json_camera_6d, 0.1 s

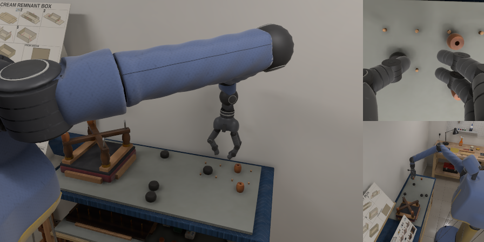R 190 140 1346, -2 91 41, 94 15 -30, 39, tips 0 -31 176, 15 30 178, -15 30 178. Base. Camera 801, 1 -91 -41
{"arm": {"position": [0.190, 0.140, 1.346], "rotation": [0.336, -0.377, 0.863, 0.941, 0.155, -0.299], "gripper": 0.039, "thumb": [0.000, -0.031, 0.176], "index": [0.015, 0.030, 0.178], "middle": [-0.015, 0.030, 0.178]}, "base": [0.000, 0.000, 0.000]}

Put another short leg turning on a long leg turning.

{"arm": {"position": [0.239, 0.149, 1.351], "rotation": [0.369, -0.378, 0.849, 0.929, 0.167, -0.330], "gripper": 0.038, "thumb": [0.000, -0.032, 0.176], "index": [0.015, 0.031, 0.178], "middle": [-0.015, 0.031, 0.178]}, "base": [0.000, 0.000, 0.000]}
